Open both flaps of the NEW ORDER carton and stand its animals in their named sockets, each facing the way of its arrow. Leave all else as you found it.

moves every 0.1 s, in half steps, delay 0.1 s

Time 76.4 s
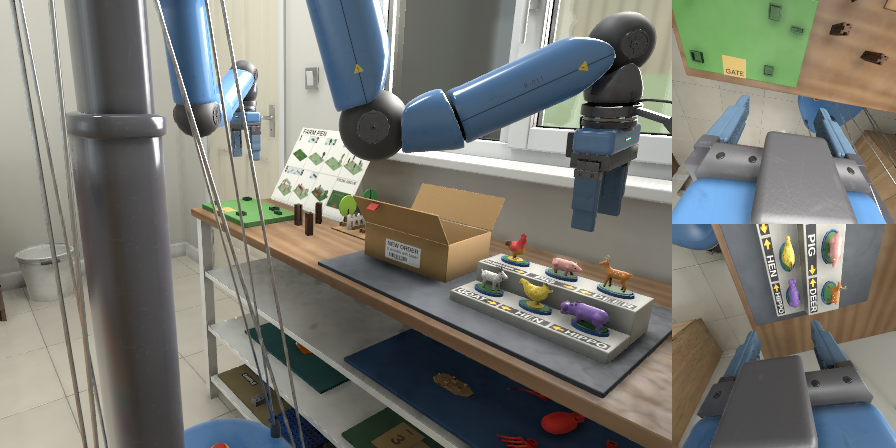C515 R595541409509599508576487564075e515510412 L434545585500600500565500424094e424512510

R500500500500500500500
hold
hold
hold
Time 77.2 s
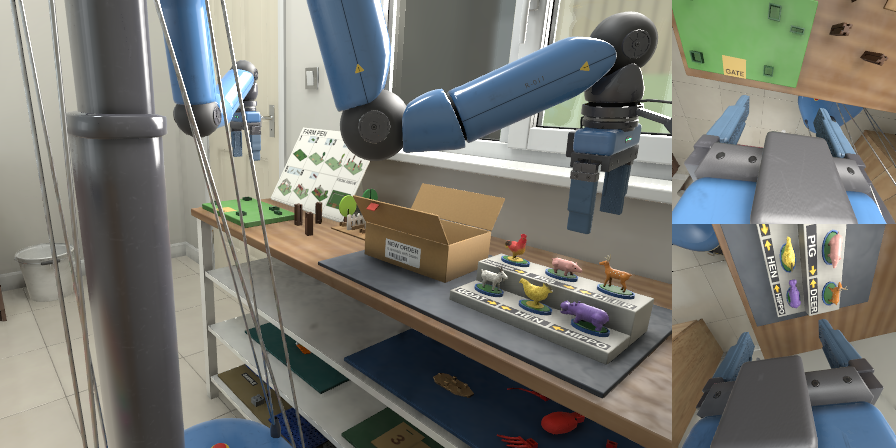C515 R595541409509599508576488564094e515510412 L435545585500600500565500424094e424512510

hold
hold
hold
hold
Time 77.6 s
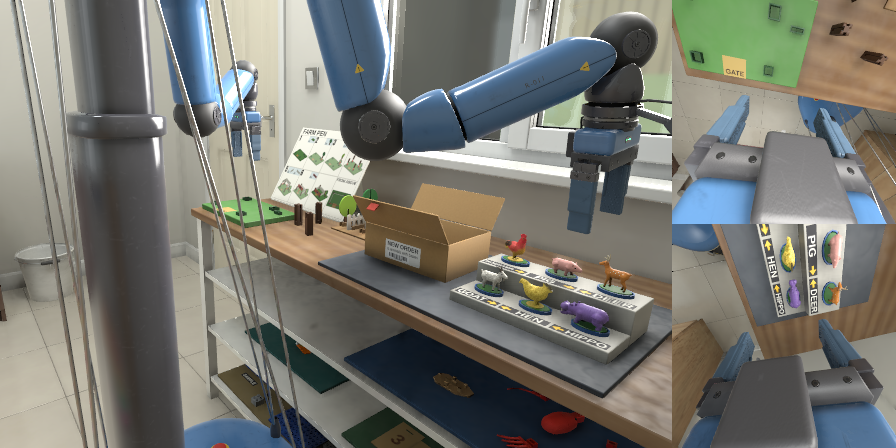C515 R595541409509599508576488564094e515510412 L435545585500600500565500424094e424512510

done
